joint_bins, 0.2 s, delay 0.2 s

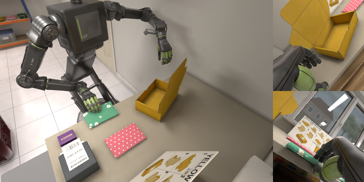R joints -20 37 -43 111 -90 -69 110, 358 -237 811, 79 -24 -56, 54 -15 83, 12, tips 16 34 123, 21 61 125, 4 61 125, -12 59 121, -28 58 110. L joints 54 69 -58 114 74 -50 7, 475 250 955, 7 -6 -100, -81 58 -10, 49, tips 15 -15 124, 21 -79 126, 4 -79 126, -13 -80 122, -28 -82 110. Torso joints 439. Base. Camera 872 -531 1460, -46 58 -67, 79 62 0

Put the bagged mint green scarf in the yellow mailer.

129 132 135 145 149 135 109 2 128 128 128 128 128 128 128 128 128 128 128 128 128 128 128 128 128 128 128 128 128 128 131 128 128 128 128 128 128 128 128 128 128 128 128 128 128 128 128 128 128 128
